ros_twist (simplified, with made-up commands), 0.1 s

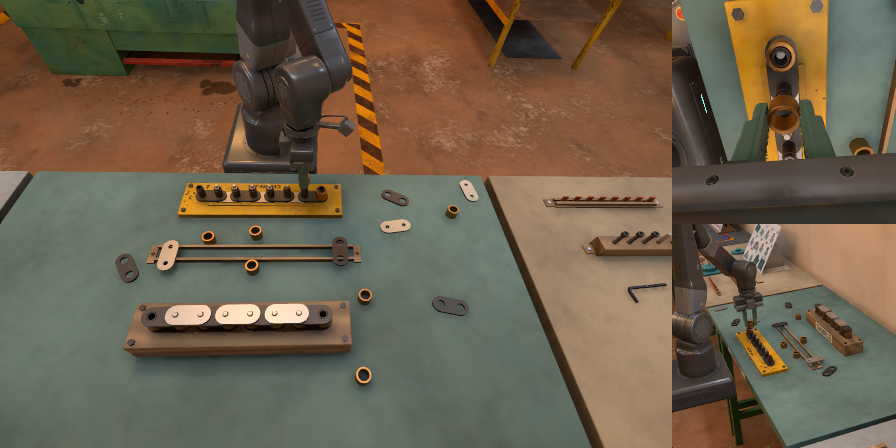R 306 104 88, 0 0 -100, 100 1 0, 25. Base. Camera 837 140 626, -60 5 -80, 2 100 5

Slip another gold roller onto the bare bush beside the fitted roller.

twist: {linear: {x: -0.003, y: -0.001, z: -0.055}, angular: {x: 0.00, y: 0.00, z: 0.00}}
gripper: {position: 0.000}
cmd_vel: {linear: {x: 0.000, y: 0.000}, angular: {z: 0.00}}
